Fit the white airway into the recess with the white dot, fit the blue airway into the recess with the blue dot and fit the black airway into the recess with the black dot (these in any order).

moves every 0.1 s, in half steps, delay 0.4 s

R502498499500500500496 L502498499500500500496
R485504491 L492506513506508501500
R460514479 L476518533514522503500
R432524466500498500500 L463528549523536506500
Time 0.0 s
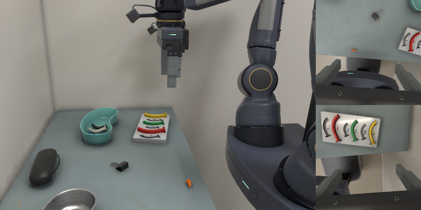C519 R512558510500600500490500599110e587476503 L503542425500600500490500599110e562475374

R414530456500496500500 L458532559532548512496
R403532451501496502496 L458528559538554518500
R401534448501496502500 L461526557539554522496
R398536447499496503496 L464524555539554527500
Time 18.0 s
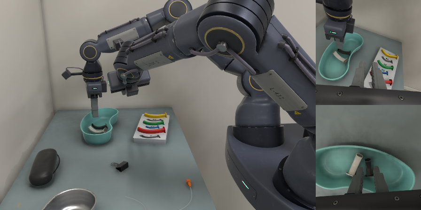C519 R441594492500600500472500596020e513506502 L473562466487558580595484527013e525501360

R518534502503500501500
R514534503
R506526501
R502522499
R502520499
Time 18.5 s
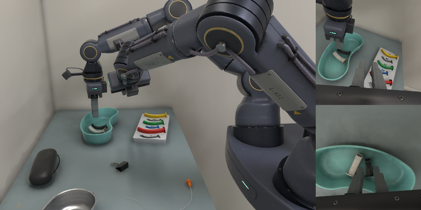C519 R442597493500600500472500596020e514506502 L473563466487558580595484527013e525501360

R503516498
R502514499
R502510499
R502508499
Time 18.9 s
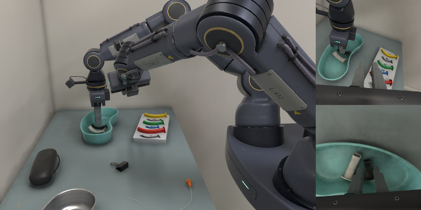C519 R443603493500600501472499596020e512508502 L473563466487558580595484527013e525501360

R498504497
R492500496
hold
R498496497
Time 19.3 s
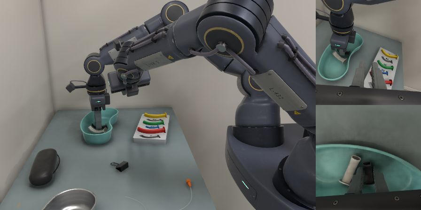C519 R443606493500600501472499596020e511509502 L473563466487558580595484527013e525501360

hold
R502498499500500500496
hold
hold
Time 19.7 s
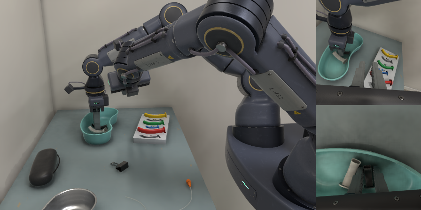C519 R442607493500600501472499596020e510510502 L473563466487558580595484527013e525501360

hold
R502498499500500500496
hold
R502498499500500500496
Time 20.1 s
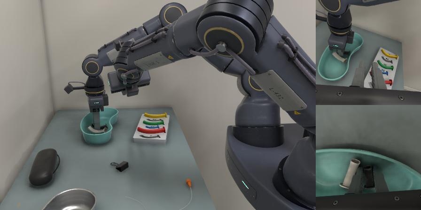C519 R442607493500600501472499596017e510510502 L473563466487558580595484527013e525501360

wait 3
R502470499 L502504506
R503442498497502499500 L500510514
R507420493484504498500 L499514520501502502500
R517414489471506495500 L497516524
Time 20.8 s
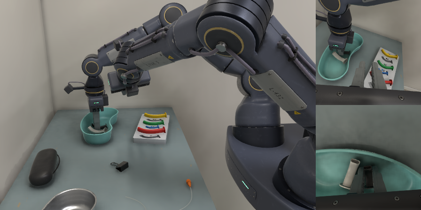C519 R442607493500600501472500596015e510510502 L473563466487558580595484527013e525501360

R533420481454510492500 L499518527
R549438472442512488500 L498518526499500503500
R561450472436510487500 L498518523
R567460470439510488500 L498514523
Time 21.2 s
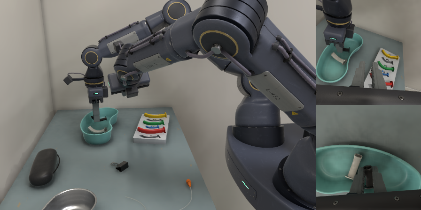C519 R442594492501600493474507596015e516505505 L472565470487558581595484527013e522503364

R563468473452508489500 L499512517
R555476478467506490500 L499510513
R533486488482502495500 L500506507
R514494496
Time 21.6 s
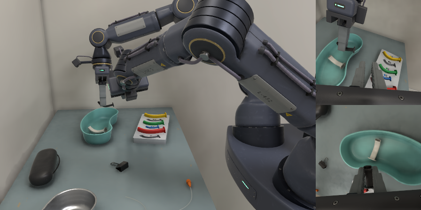C519 R453581487506588453483547587015e525503517 L472569476487558580595485526013e519506368

hold
hold
hold
hold
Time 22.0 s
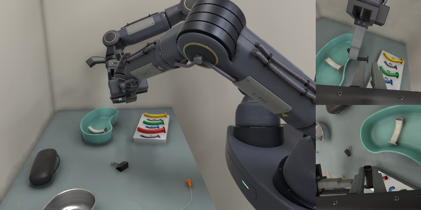C519 R461577483508576436489565575015e529502521 L471571479487558580595485526013e518507370

L502496496
hold
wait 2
L501506512500502500500
L499512524
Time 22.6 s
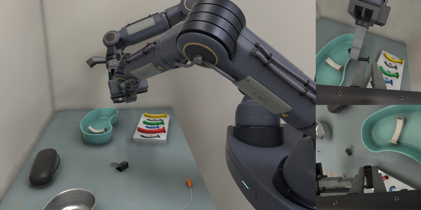C519 R462577483509576436489565575015e529502521 L471571478487558580595485526013e518507370

L498516526
L498510518
L501504509
hold
hold
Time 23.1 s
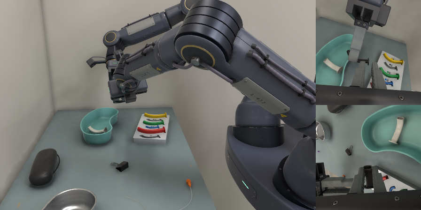C519 R461577483509576436489565575015e529502521 L471573482488558580596485526013e517509374

L502498496500500500497
L502498496500500500497
hold
L502498499501500502497
hold
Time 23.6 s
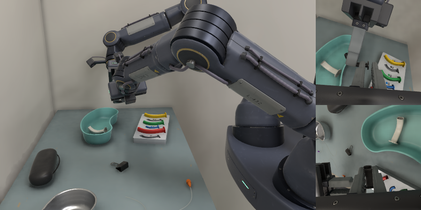C519 R462577483509576436489565575015e529502521 L470574484487558580596485526013e516510375

L502498499500500500497
hold
hold
hold
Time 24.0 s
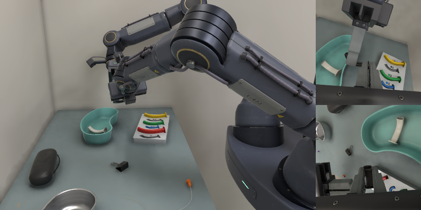C519 R461577483509576436489565575015e529502521 L470574484487558581596486526003e516510375

hold
R502498496500500500510 L502498499500500500505
hold
hold
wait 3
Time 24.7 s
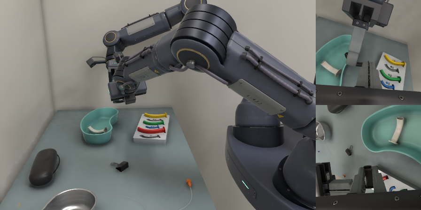C519 R461577483509576436489565575019e529502521 L470574484487558580596485526001e516510375

R502486511
R498462530
R502432539 L503498498
R514408532
R527392516500500500497 L513502506496500501500
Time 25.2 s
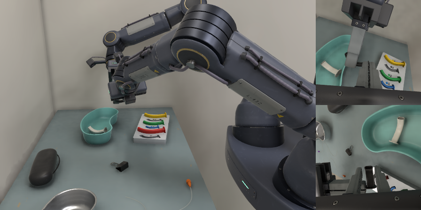C519 R462577483509576436489565575025e529502521 L470574484487558580596485526002e516510375

R537384502 L532508522486500500500
R542384494 L550516539471500495500
R541392492 L559520545457500493500
R535406491 L561520546447500492500
